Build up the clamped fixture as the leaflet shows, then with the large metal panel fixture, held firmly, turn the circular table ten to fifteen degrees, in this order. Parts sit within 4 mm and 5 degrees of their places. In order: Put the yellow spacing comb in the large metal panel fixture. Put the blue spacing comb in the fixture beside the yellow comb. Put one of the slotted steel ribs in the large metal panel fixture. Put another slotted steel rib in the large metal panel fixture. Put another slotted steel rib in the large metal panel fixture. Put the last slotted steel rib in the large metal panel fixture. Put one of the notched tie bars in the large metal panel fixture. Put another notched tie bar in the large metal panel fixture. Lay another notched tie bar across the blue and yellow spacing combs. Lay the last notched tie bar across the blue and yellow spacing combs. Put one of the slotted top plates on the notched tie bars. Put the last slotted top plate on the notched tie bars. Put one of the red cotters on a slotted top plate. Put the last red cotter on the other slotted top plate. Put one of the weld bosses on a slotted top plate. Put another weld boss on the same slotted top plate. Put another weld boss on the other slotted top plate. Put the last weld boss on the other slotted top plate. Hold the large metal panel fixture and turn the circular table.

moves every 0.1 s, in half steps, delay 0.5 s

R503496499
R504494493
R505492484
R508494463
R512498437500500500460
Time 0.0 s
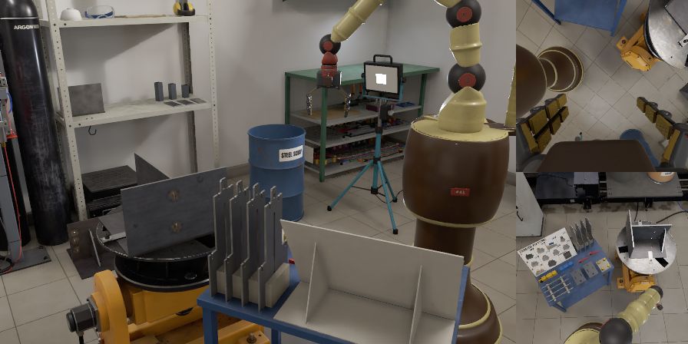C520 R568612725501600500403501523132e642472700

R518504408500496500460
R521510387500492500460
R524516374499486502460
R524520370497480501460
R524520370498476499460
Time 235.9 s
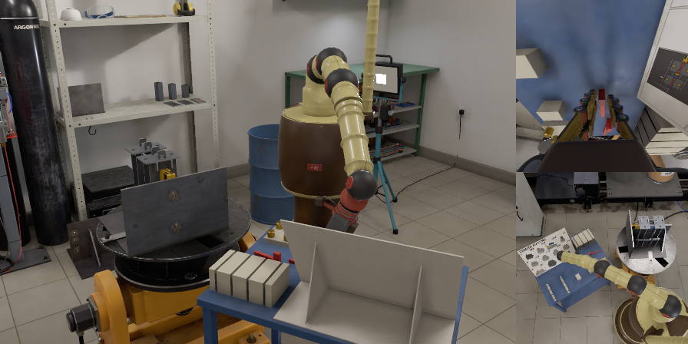C520 R542684569464591519455501411019e566565647

R500486504
R500474504
R499468502
R499472502
R498482503
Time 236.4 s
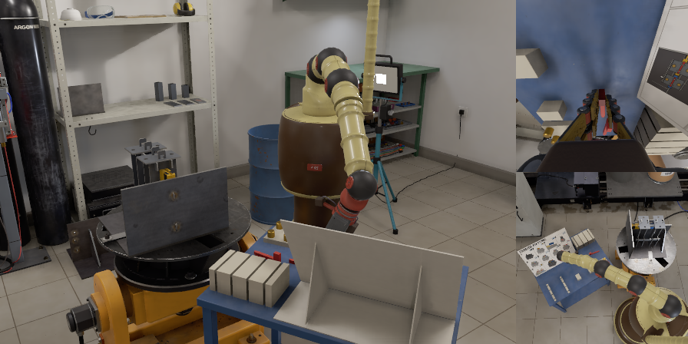C520 R542684569464591519455501411013e566565647

hold
hold
hold
R501484503
R500470504
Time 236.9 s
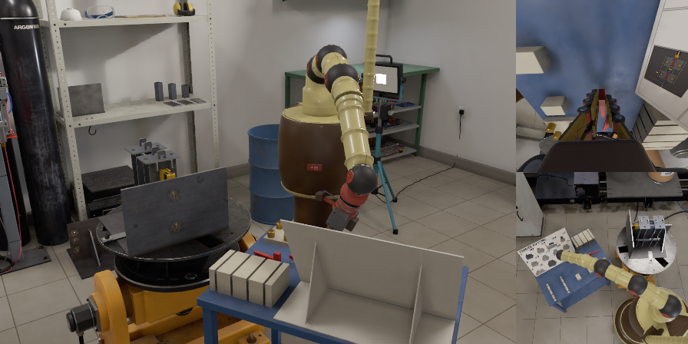C520 R542679569464591519455501411013e566561647

R498450503
R498438503
R497426505
R491420511
R472408520502502501500
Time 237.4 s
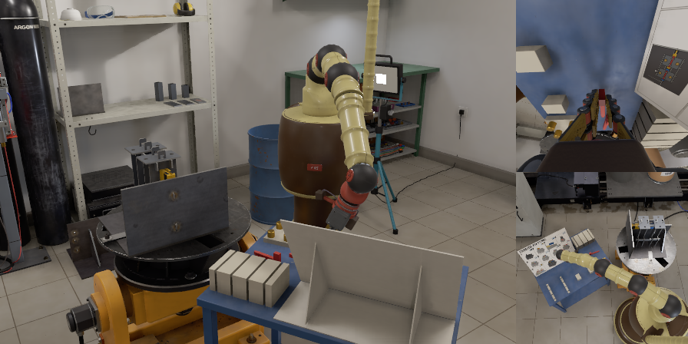C520 R542678569464591519455501411013e566560647

R450400533502506501500
R429404548500514500500
R413416560501522498500
R405426565503528499500
R402434567503532499500
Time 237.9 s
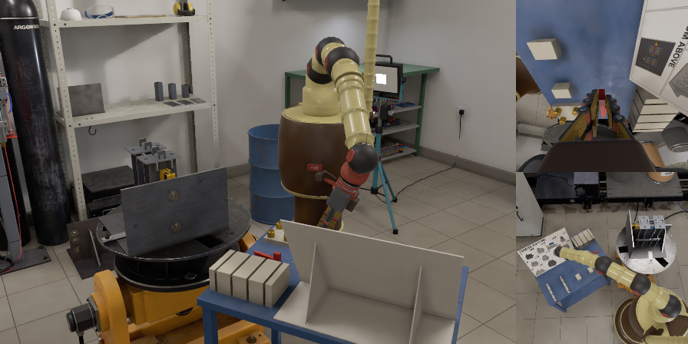C520 R542663570464591519455501411013e566546649

R399440568502532501500
R397442567500532500500
R395444566500530500500
R394446565502530501500
R397454555502526501500
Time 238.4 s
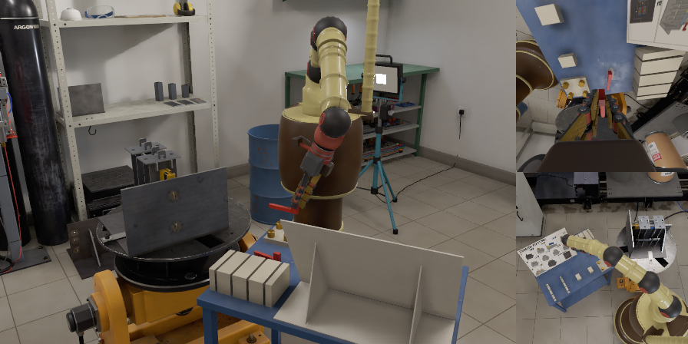C520 R523640582468592523443501418013e555524658

R398462546502520501500
R391468542502512501500
R385472543502506501500
R382474548
R381474550
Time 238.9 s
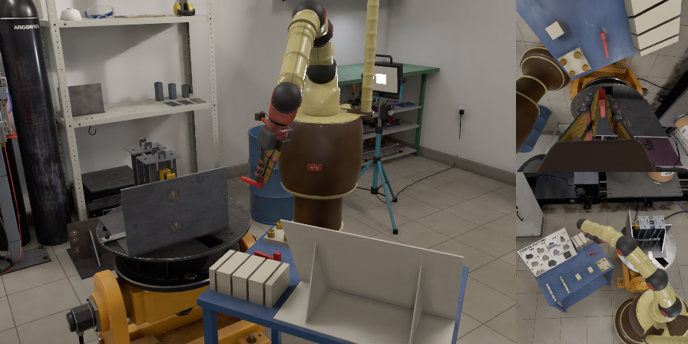C520 R497626599476592531423501437013e540512667

R380474552
R383476551
R394480548
R406482544
R422486537
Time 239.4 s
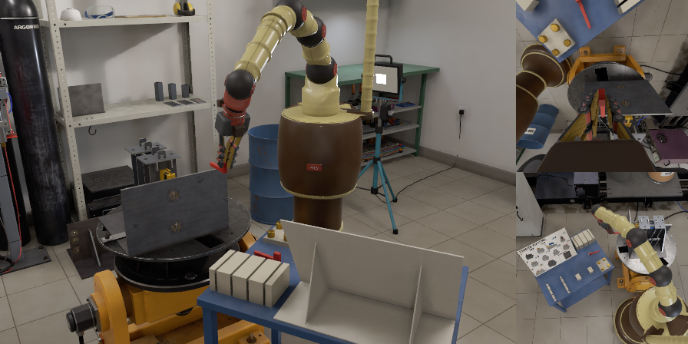C520 R468619610480592534416502445013e524510674

R438492530
R460504520
R477512512
R491516507
R501514503
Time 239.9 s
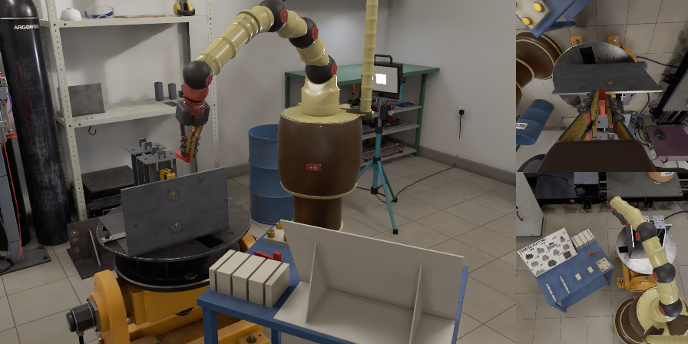C520 R438614623480592534416502445013e510512680

hold
hold
R503494502
hold
hold
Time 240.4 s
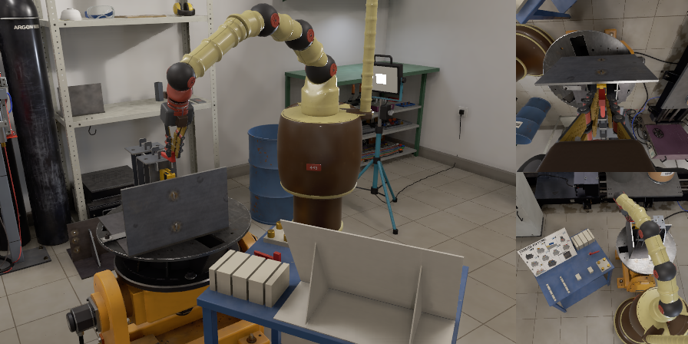C520 R427617628480592534416502445013e504516682

R502496501
hold
hold
hold
hold
hold
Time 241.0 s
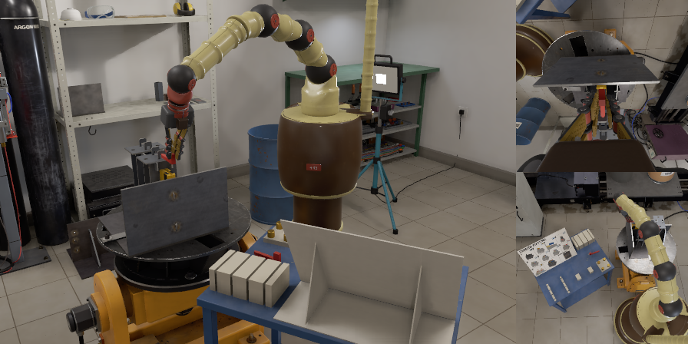C520 R427618628479592534416502445013e504516682

hold
R506494501
R508494502
hold
R503496502
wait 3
R503494502
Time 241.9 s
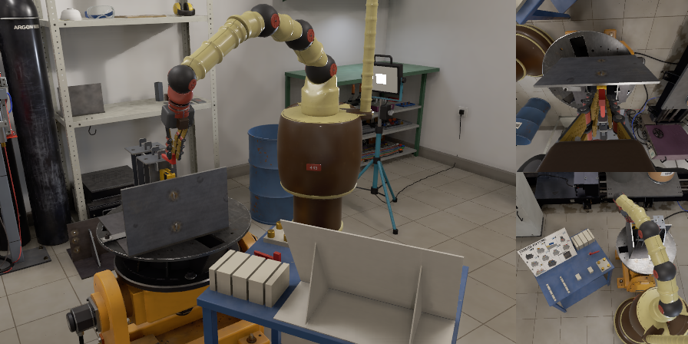C520 R428618628479592534416501445013e505516681

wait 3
R502498504497500501500
R501502505497502501500
R500502507
R500502507
R498498508
R497496510
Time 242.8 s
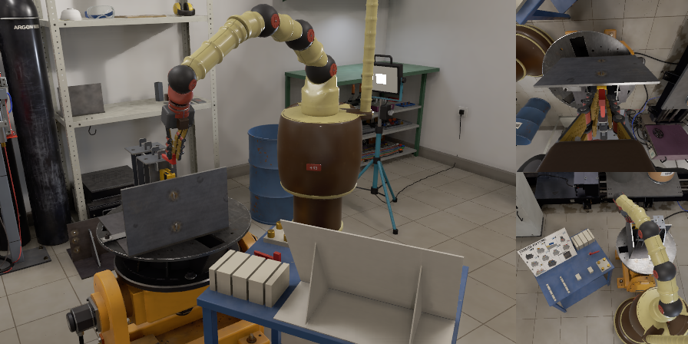C520 R428618628479592534416502445013e505516681

R497494510
R498494511
R499494509
R499496509
R497496510500500500500
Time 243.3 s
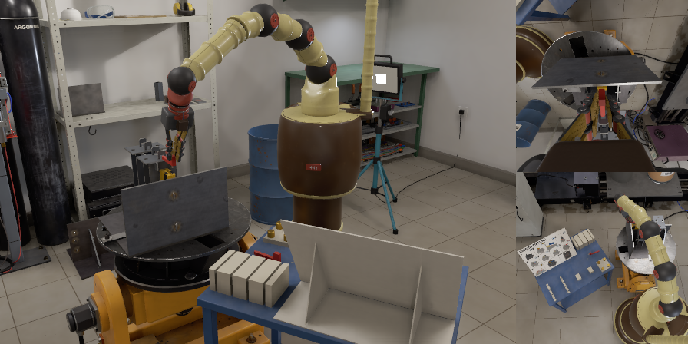C520 R427620629480592533416501446013e504516682

R496496511
R496494511
R497494512
R498494511
R498496511
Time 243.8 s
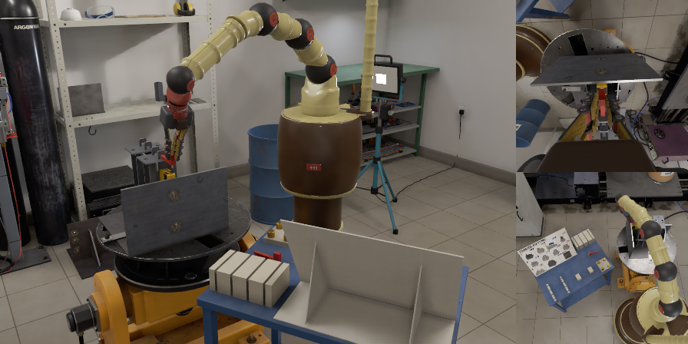C520 R426620631480592533416501446013e504515683

R496494511
R496494511
R497494512
R497496512
R496496511
